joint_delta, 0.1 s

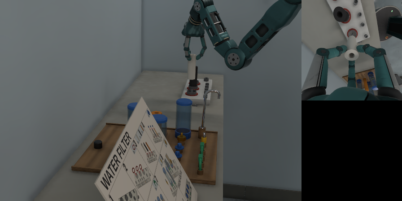R joints 14 31 115 -18 -109 -165, 503 -135 206, 0 0 -100, -76 65 0, 30, tips 0 -23 152, 20 11 152, -20 12 152. Torso joints 698. Base. Camera -17 1489 554, 38 -87 -31, -91 -41 1

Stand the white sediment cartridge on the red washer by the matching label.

R502494499502506501485t500515494i484487491m518488490 B500500500
